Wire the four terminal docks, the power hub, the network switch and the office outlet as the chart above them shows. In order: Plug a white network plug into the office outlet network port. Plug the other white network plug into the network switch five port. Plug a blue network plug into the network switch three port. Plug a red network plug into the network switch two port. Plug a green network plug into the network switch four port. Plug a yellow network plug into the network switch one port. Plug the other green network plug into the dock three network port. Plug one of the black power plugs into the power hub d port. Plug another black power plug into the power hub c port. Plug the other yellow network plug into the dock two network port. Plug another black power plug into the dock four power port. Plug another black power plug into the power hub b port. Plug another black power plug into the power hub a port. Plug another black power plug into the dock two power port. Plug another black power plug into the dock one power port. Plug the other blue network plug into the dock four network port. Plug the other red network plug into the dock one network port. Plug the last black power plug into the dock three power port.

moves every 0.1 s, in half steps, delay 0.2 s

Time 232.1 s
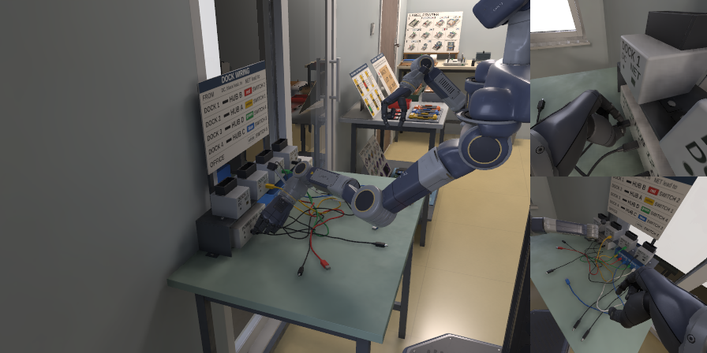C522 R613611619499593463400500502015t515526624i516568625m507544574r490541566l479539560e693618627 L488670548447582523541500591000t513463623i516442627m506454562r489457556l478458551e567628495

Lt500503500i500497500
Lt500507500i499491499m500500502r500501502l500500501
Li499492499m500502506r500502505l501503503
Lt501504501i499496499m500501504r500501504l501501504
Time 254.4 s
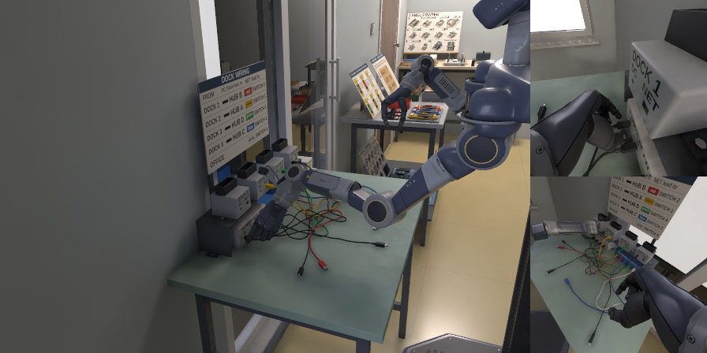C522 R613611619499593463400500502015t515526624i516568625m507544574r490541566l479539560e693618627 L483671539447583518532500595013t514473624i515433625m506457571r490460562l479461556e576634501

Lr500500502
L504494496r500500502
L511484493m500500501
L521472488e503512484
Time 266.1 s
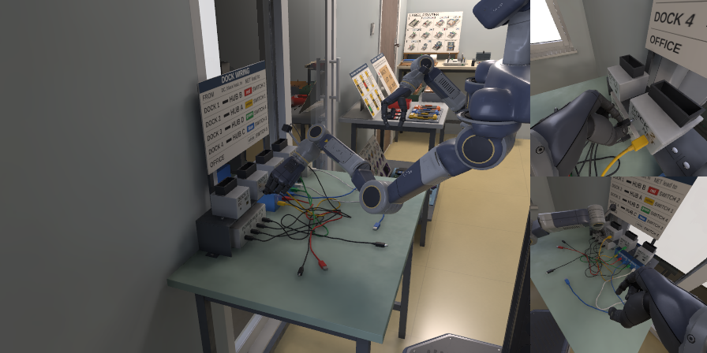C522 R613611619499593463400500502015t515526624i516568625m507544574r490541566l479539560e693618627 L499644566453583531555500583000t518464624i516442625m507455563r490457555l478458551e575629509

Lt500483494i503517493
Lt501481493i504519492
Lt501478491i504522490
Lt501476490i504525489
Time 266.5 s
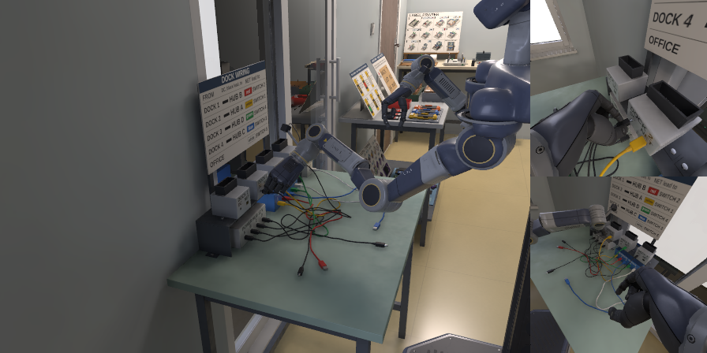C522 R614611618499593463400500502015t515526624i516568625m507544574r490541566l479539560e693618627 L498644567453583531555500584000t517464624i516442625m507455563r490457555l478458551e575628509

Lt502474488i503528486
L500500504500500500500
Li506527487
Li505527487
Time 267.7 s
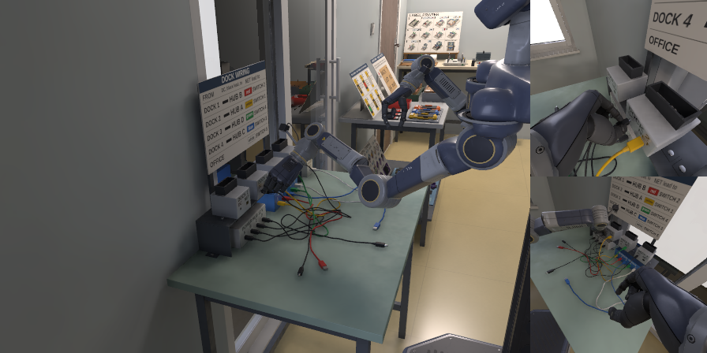C522 R614611618499593463400500502015t515526624i516568625m507544574r490541566l479539560e693618627 L498644567452583529552500585000t517462624i516442625m507455563r490457555l478458551e574626511

L489500507
L487500509502500500500
L485500511502498500500
L487500513
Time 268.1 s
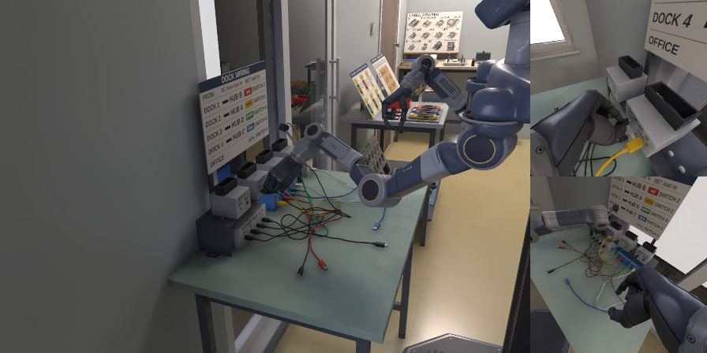C522 R614610618499593463400500502015t515526624i516568625m507544574r490541566l479539560e693618627 L497644568452583529552500585000t516462624i516442625m507455563r490457555l478458551e574625512

L485500515502498502500t505462478i508539476
hold
hold
hold
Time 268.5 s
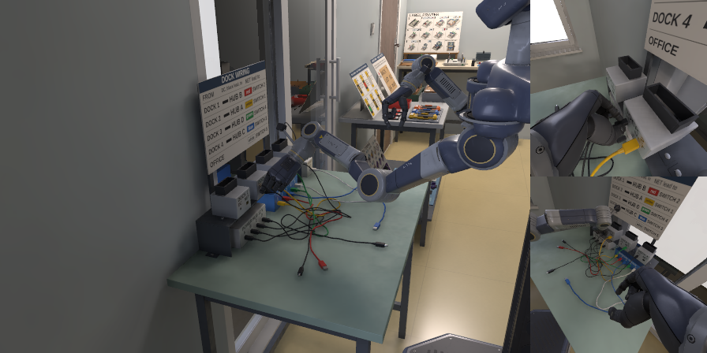C522 R614610618499593463400500502015t515526624i516568625m507544574r490541566l479539560e693618627 L496644569451583527549500587000t513460623i515440625m507455563r490457555l478458551e573623514

hold
L492502503t508466481i509540477
L496500500t507468483i508538479
L500500496t506470484i507536481
L503500492t505471485i507535482
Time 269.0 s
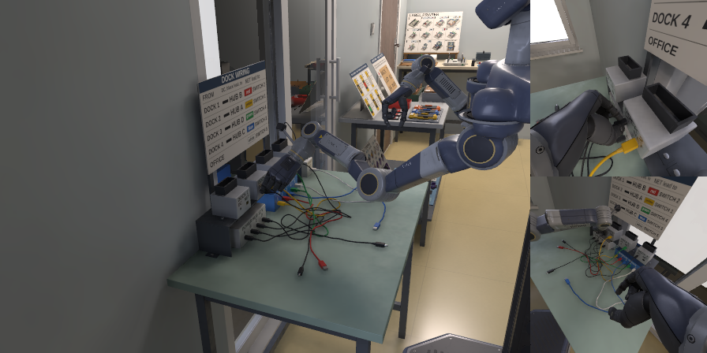C522 R614610618499593463400500502015t515526624i516568625m507544574r490541566l479539560e693618627 L496644569451583528549500587000t513459623i515439626m507455563r490457555l478458551e574623514

L503500494t505472486i507534483
Li506533484
L502500496t504472486i506532484
Lt503475489i505529487
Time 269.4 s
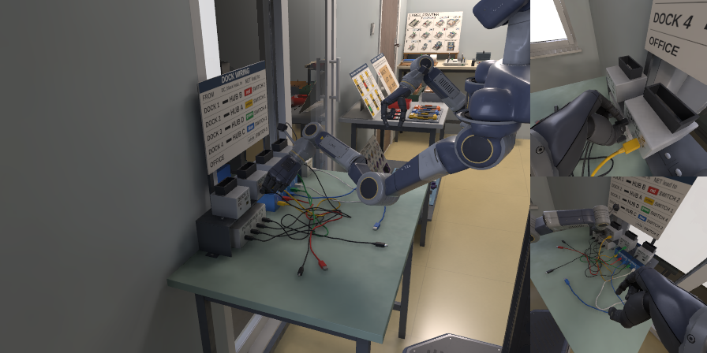C522 R613611619499593463400500502015t515526624i516568625m507544574r490541566l479539560e693618627 L496644568451582528550500587000t514460623i516440625m507455563r490457555l478458551e574625513

Lt502481492i504522491
Lt501493498i501508498
Lt499500500i498499500
L498498502t498502500i495498500
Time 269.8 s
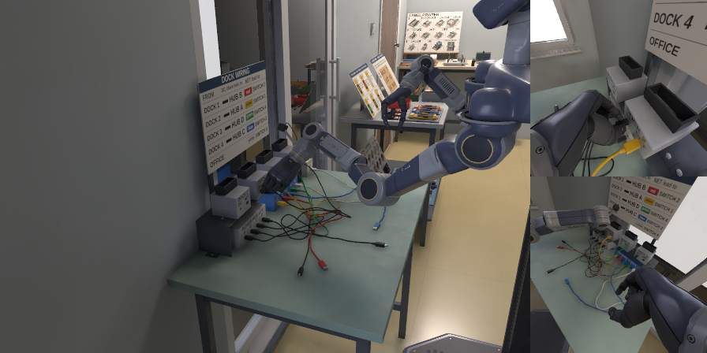C522 R613611619499593463400500502015t515526624i516568625m507544574r490541566l479539560e693618627 L497644568451583528550500587000t515461623i519440626m507455563r490457555l478458551e574625512

Lt500503499i499497499
Lt500504499i498496499
Lt501509500i498494499m500501505r500502504l500502504
Lt500508501i498496500m500501506r500501503l500501503
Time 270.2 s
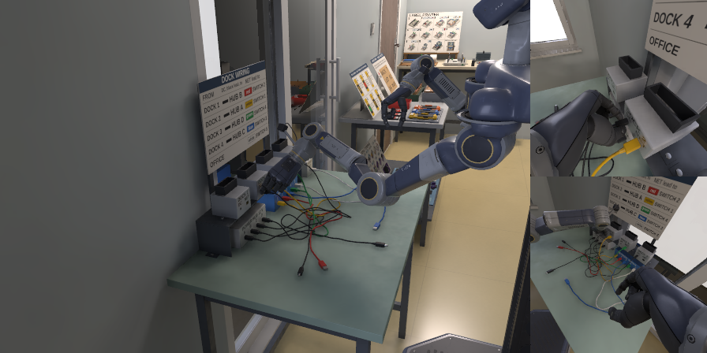C522 R613611619499593463400500502015t515526624i516568625m507544574r490541566l479539560e693618627 L497644568451582528550500587002t514463623i517437626m507455563r490457555l478458551e574625512

Li499500500m500500506r500502506l501502506
Lt500502501i500502500m500500503l501500503
L500498498m500500502l500500503
Lm500500502r500500502l500500502
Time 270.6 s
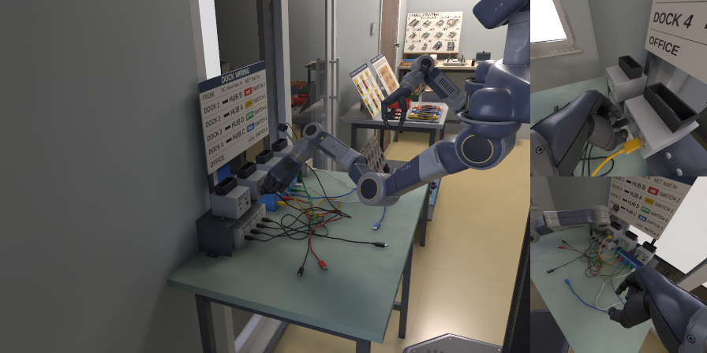C522 R613611619499593463400500502015t515526624i516568625m507544574r490541566l479539560e693618627 L497644568451582529550500586013t514472624i515432625m507456568r490459559l478460555e574625512

L502496496m500500502r500500502
L509488493m500500502r500500502e494498495
L515476489m500500502r500500502l500500501
L526464484m500500502r500500502
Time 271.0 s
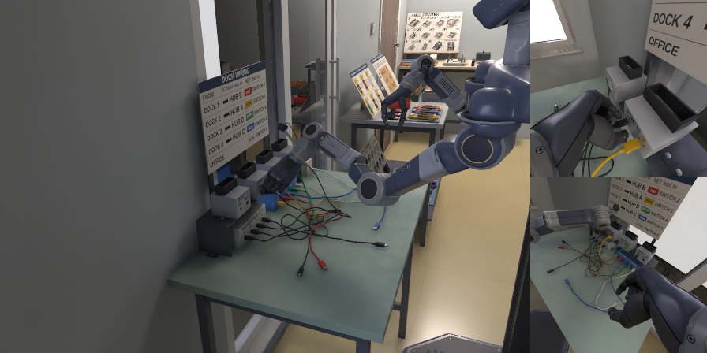C522 R613611619499593463400500502015t515526624i516568625m507544574r490541566l479539560e693618627 L497644568451582529550500586013t515472624i515433625m507456571r490460564l478460558e574625512

L538458479500504500500m499500502
L553462471500520500500
L562472463500538500500m500500501
L558488463500550500500
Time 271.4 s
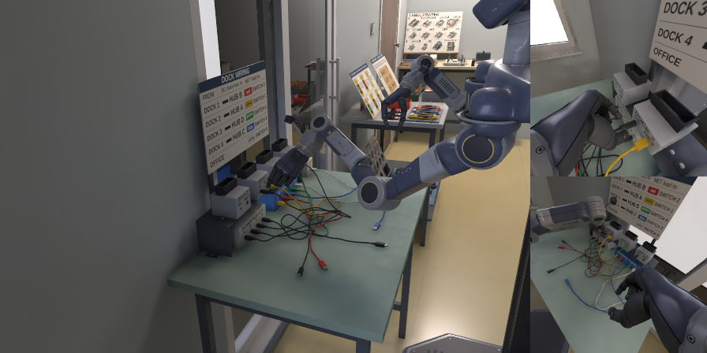C522 R613611619499593463400500502015t515526624i516568625m507544574r490541566l479539560e693618627 L504636565452582530553500585013t515472624i515434625m506457573r490460566l478460559e574627510

L547500466500558500500
L543506472500560500500
L543506474500560500500e530540430
L543504474500560500500
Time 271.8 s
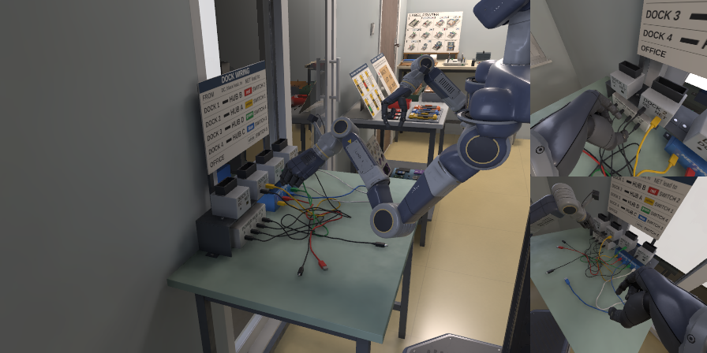C522 R613611618499593463400500502015t515526624i516568625m507544574r490541566l479539560e693618627 L516634558467582546582500558012t515472624i515434625m507457574r490460566l478460559e579640495

L541502474500560500500
L541502474500560500500
L540502476502560500500
L540500476502560500500
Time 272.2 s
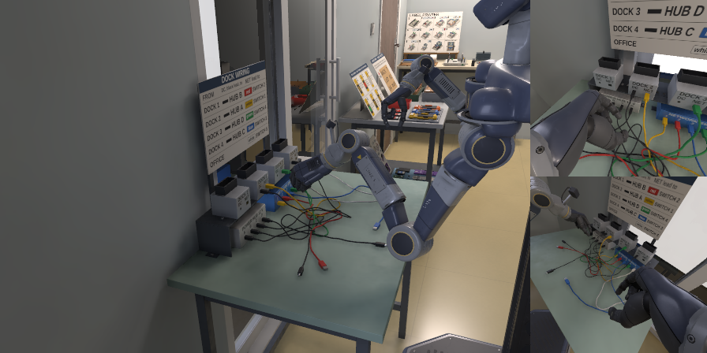C522 R613611619499593463400500502015t515526624i516568625m507544574r490541566l479539560e693618627 L526635553491582556599500516012t515472624i515434625m507457574r490460566l478460559e587648482

L540500476500560500500
L540500478500560500500
L540498478500560500500
L542500478500560500500
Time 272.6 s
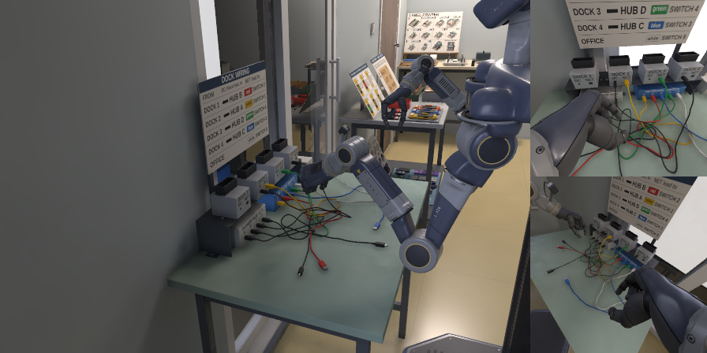C522 R613611619499593463400500502015t515526624i516568625m507544574r490541566l479539560e693618627 L536636548516582554596500471012t515472624i515434625m507457574r490460566l478460559e592650475

L542500478500560498500
L542504480500560498500
L542508480500560500500
L542516480500560500500e477490490
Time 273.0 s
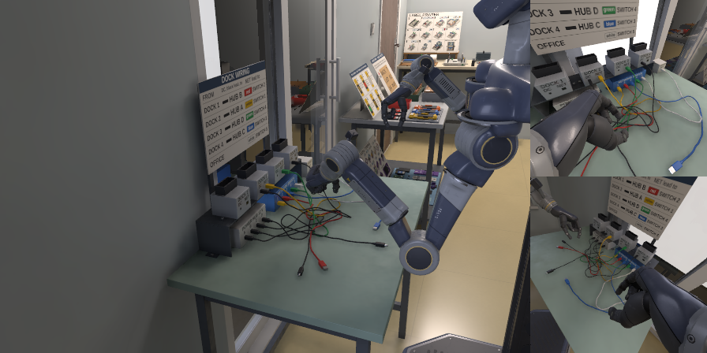C522 R613611619499593463400500502015t515526624i516568625m507544574r490541566l479539560e693618627 L546636543539582542573500432012t515472624i515434625m507457574r490460566l478460559e589649472

L542520480500560500500e479490490
L544528480500560498500
L546538482500560498500e485490493
L546550484500560500500e482488478
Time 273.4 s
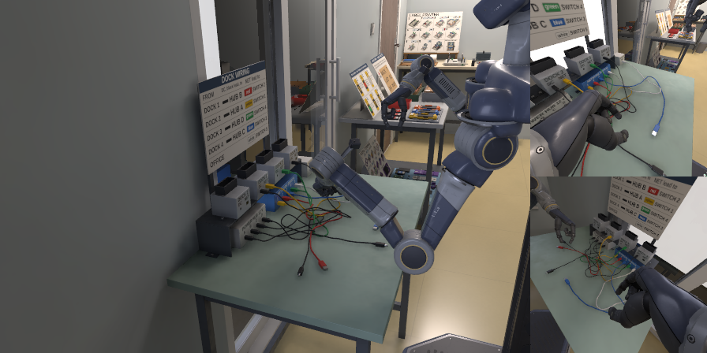C522 R613611619499593463400500502015t515526624i516568625m507544574r490541566l479539560e693618627 L556640538553582520535500406012t515472624i515434625m507457574r490460566l478460559e585648470

L544558482500560500500e481486468
L546566480500558500500e481484468
L546572482500552500500e483484470
L540570484500540500500e486486473
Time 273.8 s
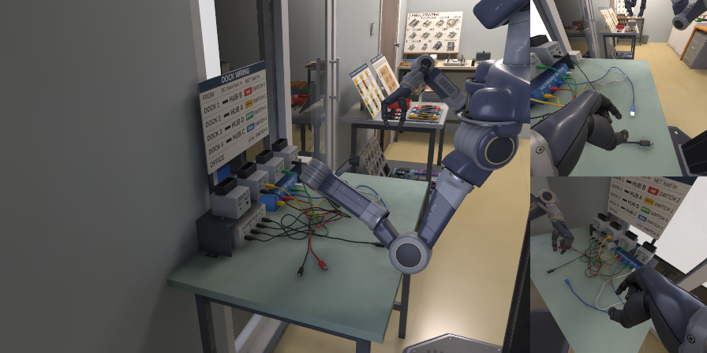C522 R613611619499593463400500502015t515526624i516568625m507544574r490541566l479539560e693618627 L566652534557582494489500401012t515472624i515434625m507457574r490460566l478460559e582645465

L531566487500528500500e492490477
L521552492500514500500e501498486
L511534493
L506516497
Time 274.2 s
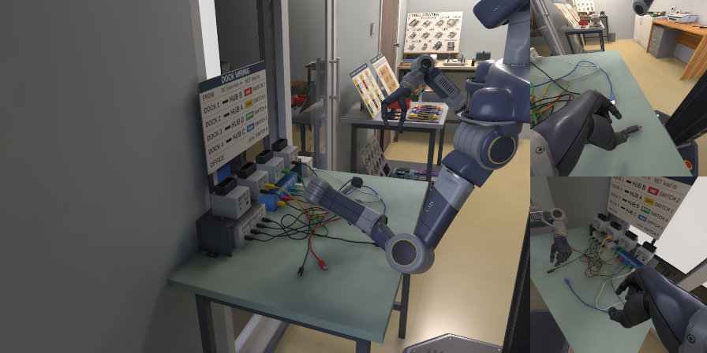C522 R613611619499593463400500502015t515526624i516568625m507544574r490541566l479539560e693618627 L573667530553582478463500407012t515472624i515434625m507457574r490460566l478460559e579642459

L502504498
hold
hold
L511510495
L519522492t500496500i500504500
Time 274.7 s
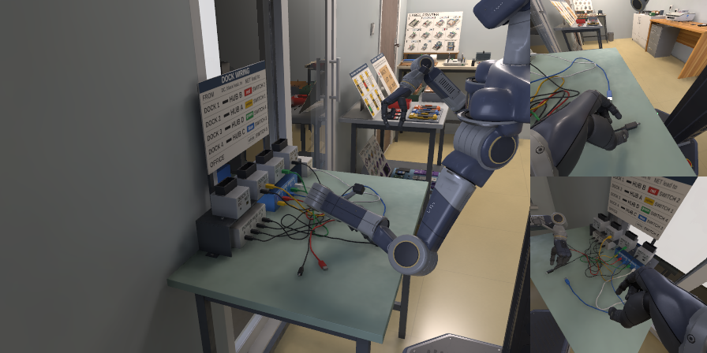C522 R613611619499593463400500502015t515526624i516568625m507544574r490541566l479539560e693618627 L574670530553582478462500407012t515472624i515434625m507457574r490460566l478460559e581643459

L523526492502502500500t500495500
L521524492t500495500i500505500
L513514493t500495500i500505500
L504504496t500496500i500505500
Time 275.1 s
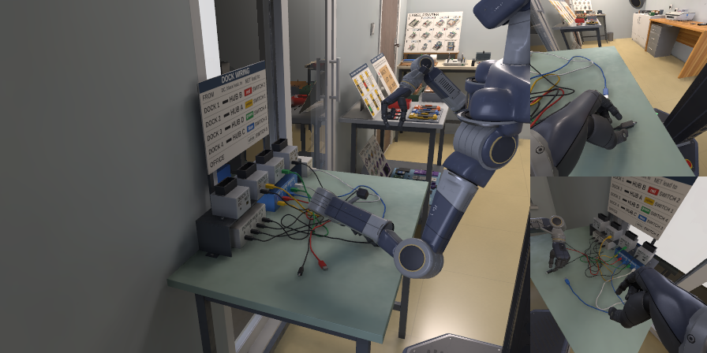C522 R613611619499593463400500502015t515526624i516568625m507544574r490541566l479539560e693618627 L577674529553582478462500408008t515469624i515436625m507457574r490460566l478460559e585646458

Lt499496500i500505500
Lt499497500i500501500
Lt500490496i502510496m500500499r500500499
Lt501480492i504520491m500500497r500500497l501500498
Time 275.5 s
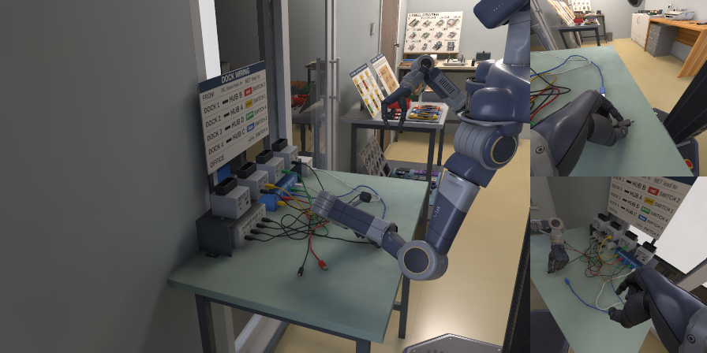C522 R613611619499593463400500502015t515526624i516568625m507544574r490541566l479539560e693618627 L579675528553582478462501408002t516466625i516441626m507457574r490460566l478460559e586646458

Lt502472487i505527487
Li504525488m500500497r500500497l501499497
Lm500500497r500500497
Lt502474489m500500497r500500497l500500498
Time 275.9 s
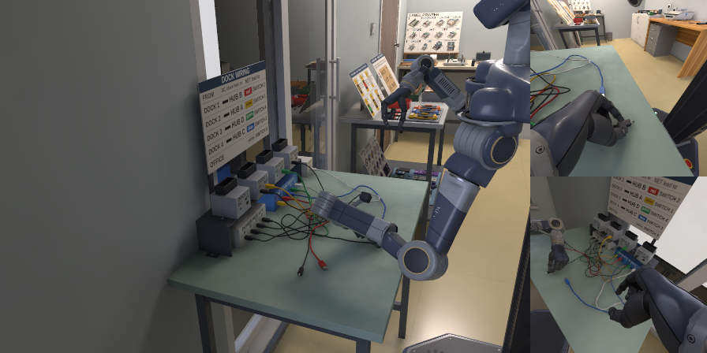C522 R613611618499593463400500502015t515526624i516568625m507544574r490541566l479539560e693618627 L579676528553582478462500408000t517464624i517443625m507457571r490460564l479460558e587646458

Lm500500497r500500497l500500498
hold
L502500498m500500497r500499497l500499498
L502488498
L498474498500496500500m500500497l500499498
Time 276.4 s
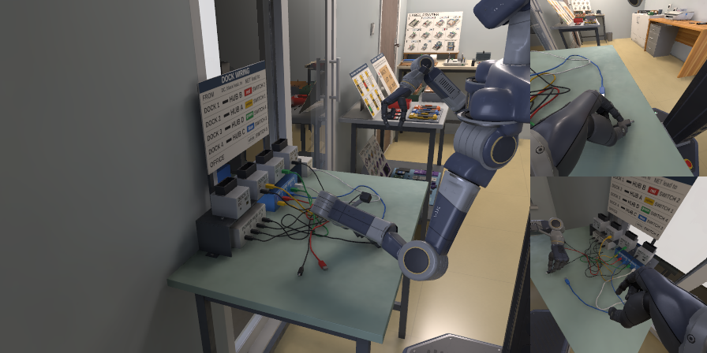C522 R613611619499593463400500502015t515526624i516568625m507544574r490541566l479539560e693618627 L579676528553582478462500408000t517464624i516443625m507456567r490460559l479460554e587646458

L486452497500486500500t501481492i503519492r499499498l500499498
L474434496500474500500t500489496i501511496m500499498
L462428495500462500500
L454430494500452500500r500498499
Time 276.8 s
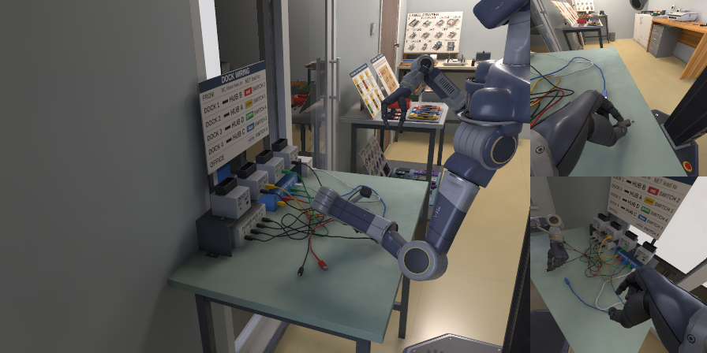C522 R613611619499593463400500502015t515526624i516568625m507544574r490541566l479539560e693618627 L578670528554582481466500406000t516464624i516443625m507456564r490459557l478458552e586646457

L450434495500448500500t501488496e502496480
L450438495500446500500r500499500e502496480
L450446493500446500500
L450456493500446500500
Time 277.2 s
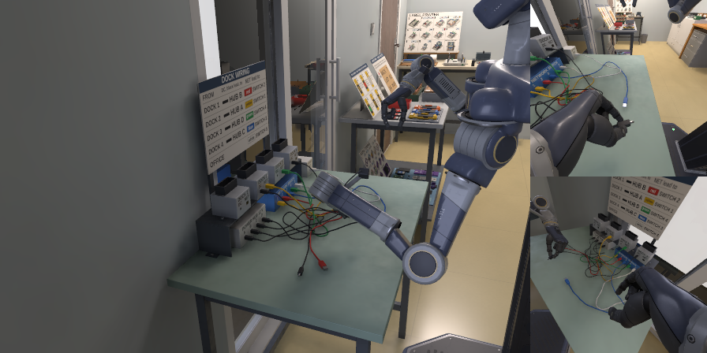C522 R613611619499593463400500502015t515526624i516568625m507544574r490541566l479539560e693618627 L568655529557582500500500400000t516464624i516442625m507455563r490457556l478458551e587645454

L450466495500446500500
L450472495502446500500t502488496
L452480496502446500500
L454486496500446500500
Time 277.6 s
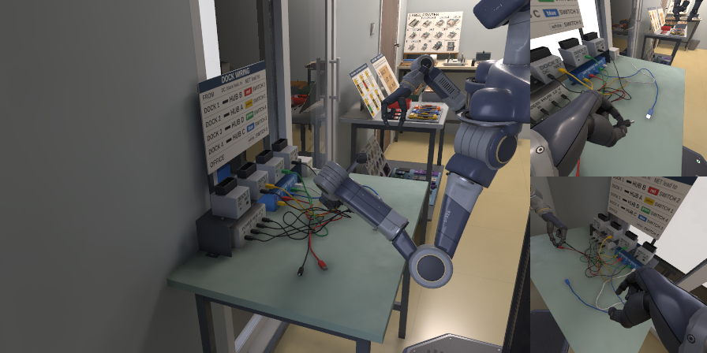C522 R613611618499593463400500502015t515526624i516568625m507544574r490541566l479539560e693618627 L556645529552582523540500408000t515464624i516442625m507455563r490457556l478458551e589646452

L452490496500446500500
L452496498500446500500e520508506
L454498498500446500500t501487496i502513496e517508508
L454500498500446500500t502484494i503515494e515510511
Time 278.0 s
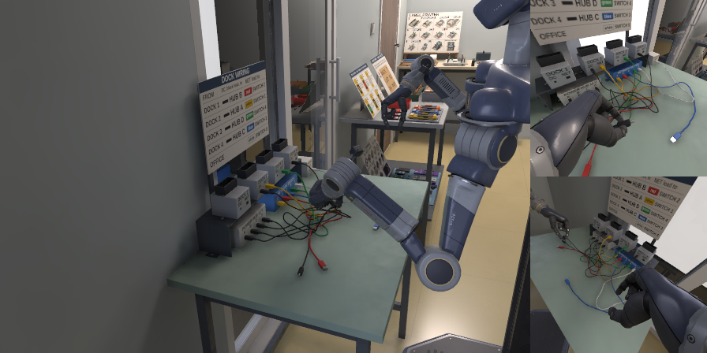C522 R613611618499593463400500502015t515526624i516568625m507544574r490541566l479539560e693618627 L545641529539582543574500433000t516464624i516442625m507455563r490457556l478458551e593648453

L454500498500446502500t502481493i503518492
L456500498500446500500t503479492i504521491
L456500500498444500500t503476490i504523489
L454500500498444500500t503474489i505525488
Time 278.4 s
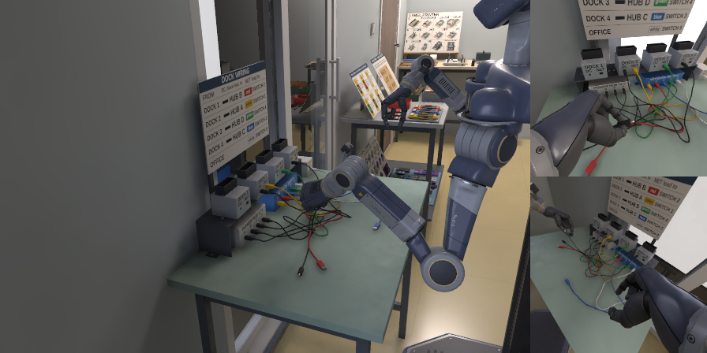C522 R613611618499593463400500502015t515526624i516568625m507544574r490541566l479539560e693618627 L533641529518582555595500468000t516464624i516443625m507455563r490457556l478458551e596650455

L454498500500446500500
L454500500500446500500t503477491i503523490
L454500500500446502500t503475490i504524489
L454500502500446502500t503474489i505525488e454482522
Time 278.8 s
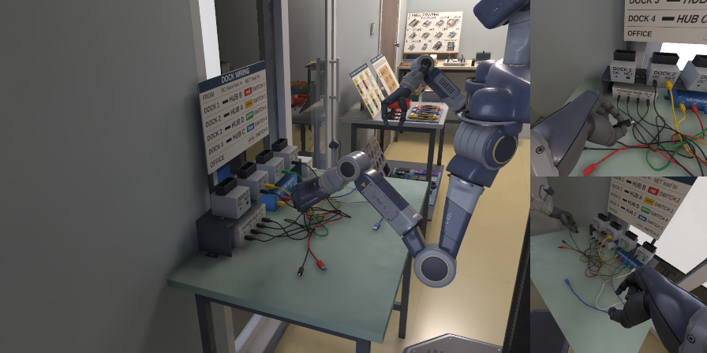C522 R613611619499593463400500502015t515526624i516568625m507544574r490541566l479539560e693618627 L522641529495582557600499510000t516463624i516443625m507455563r490457556l478458551e594650459

L454500502500446500500t502482493i503519492
L454498502500446500500t502485495i503516494
L456498502500446500500t502483493i503518492
L454500502500448500500t501489496i502512496
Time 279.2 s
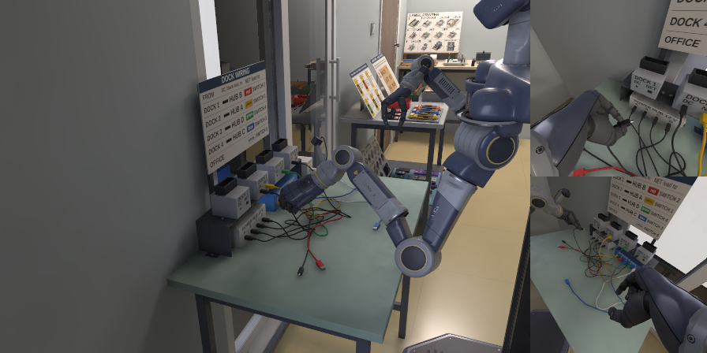C522 R613611619499593463400500502015t515526624i516568625m507544574r490541566l479539560e693618627 L511641530473582550587500549000t516463624i516442625m507455563r490457556l478458551e584647465

L451502506500450500500t501488495i502513495
L449502507500452500500t502484494i503515494
L449506509500460500500t501488496i502511496e457456550
L451510512500472500500t501486495i502514495e464458541
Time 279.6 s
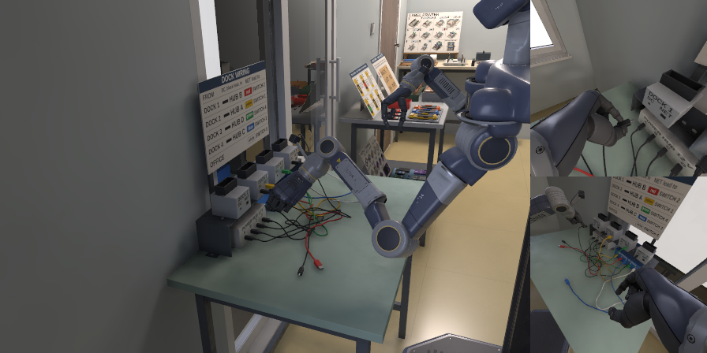C522 R613611619499593463400500502015t515526624i516568625m507544574r490541566l479539560e693618627 L499642531455582536562499579000t516464624i516442625m507455563r490457556l478458551e574640475

L461510513500486500500t501483494i502517493
L473508510500496500500t502480493i504520492
L488504503t501482494i503518493
Lt500489497i501512496
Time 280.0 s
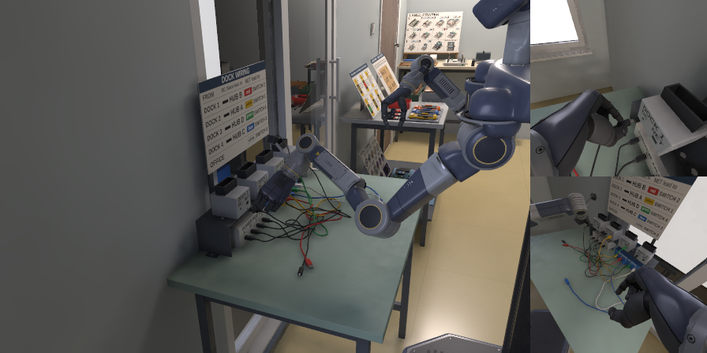C522 R613611619499593463400500502015t515526624i516568625m507544574r490541566l479539560e693618627 L488644533449582525543500590000t517464624i516442625m507455563r490457556l478458551e566631485

Li498512495
L500500498t502489496
hold
hold
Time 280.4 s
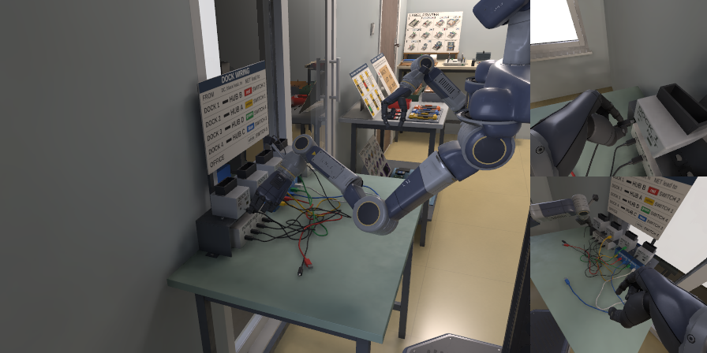C522 R613611619499593463400500502015t515526624i516568625m507544574r490541566l479539560e693618627 L486644534449582524542500591000t516464624i516442625m507455563r490457556l478458551e566631486

hold
hold
hold
hold
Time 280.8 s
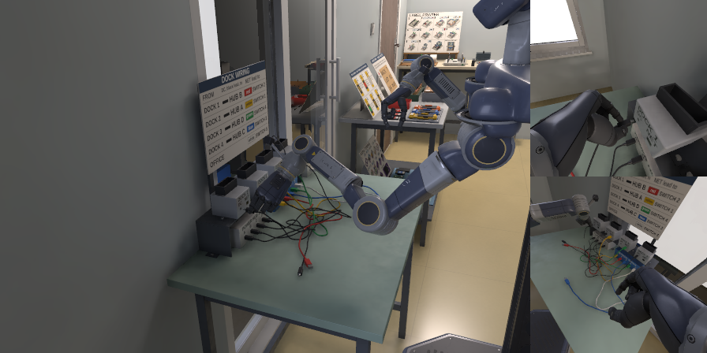C522 R613611619499593463400500502015t515526624i516568625m507544574r490541566l479539560e693618627 L486645534449582524543500591001t517465624i516443625m507455563r490457556l478458551e566630486

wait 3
Lt500488496i502511496
hold
hold
L498496498498504496500
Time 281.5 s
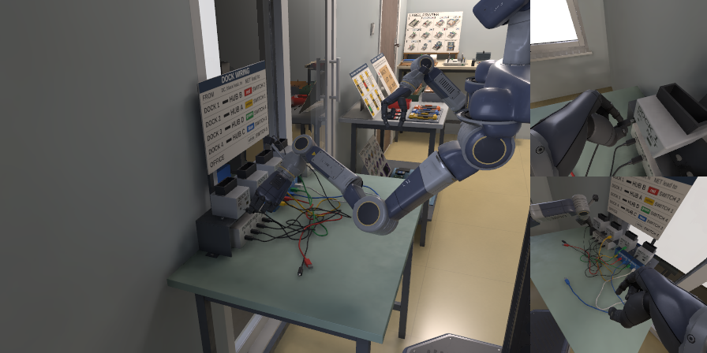C522 R613611619499593463400500502015t515526624i516568625m507544574r490541566l479539560e693618627 L486645534449582524543500591001t517464624i516443625m507455563r490457556l478458551e566630486

L494496499497508494500
L490496499497508492500
L490498499497508492500
L492496501
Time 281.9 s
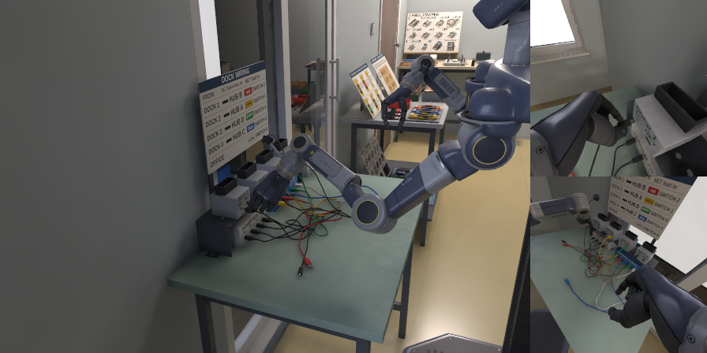C522 R613611619499593463400500502015t515526624i516568625m507544574r490541566l479539560e693618627 L486644534452584525546500589000t517464624i516443625m507455563r490457556l478458551e565630486

L494498501
L496498504
L496498504t500487495i502513495
L498498504
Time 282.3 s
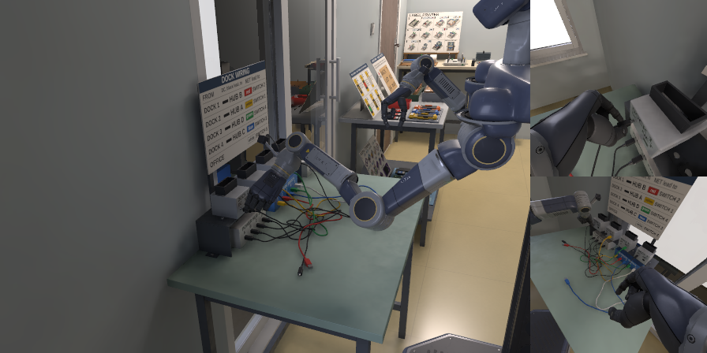C522 R613611619499593463400500502015t515526624i516568625m507544574r490541566l479539560e693618627 L484644535456586525548499588000t517464624i516443625m507455563r490457556l478458551e563628487

Lt501484495i503515494
Lt501483494i503518493
Lt501480492i504520491
Lt502474488i505527487
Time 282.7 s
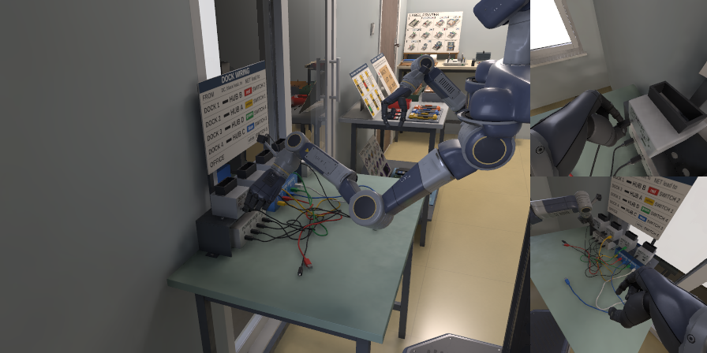C522 R613611618499593463400500502015t515526624i516568625m507544574r490541566l479539560e693618627 L483644536456586525548499588000t517463624i516443625m507455563r490457556l478458551e563627487

L498498504500500500500t504464480i508536478
L495498508500498500500t504463479i508537477
L493500509i508538476
L493500509
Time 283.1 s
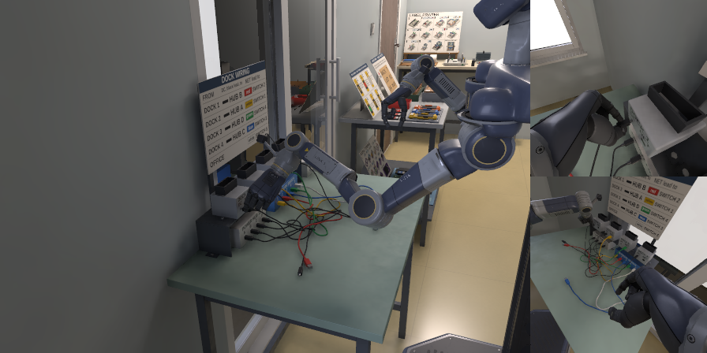C522 R613611618499593463400500502015t515526624i516568625m507544574r490541566l479539560e693618627 L483644536456586524548500588000t517462623i516443625m507455563r490457556l478458551e563627488

L493500507i509539476
hold
hold
hold
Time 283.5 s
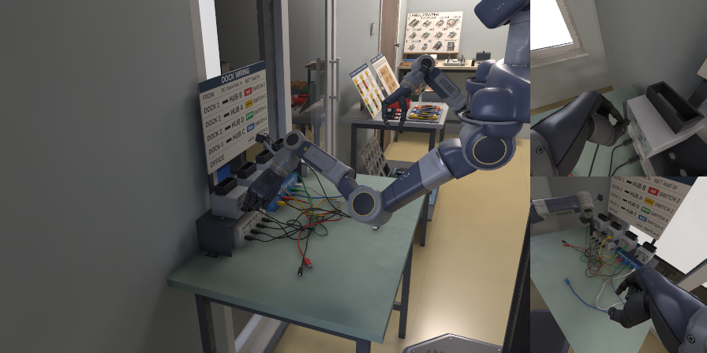C522 R614611618499593463400500502015t515526624i516568625m507544574r490541566l479539560e693618627 L483644536456586524547500588000t516461623i516441625m507455563r490457556l478458551e562626489

L493500505502500502500
L491500505
L489500507502500500500
L485500511502498500500
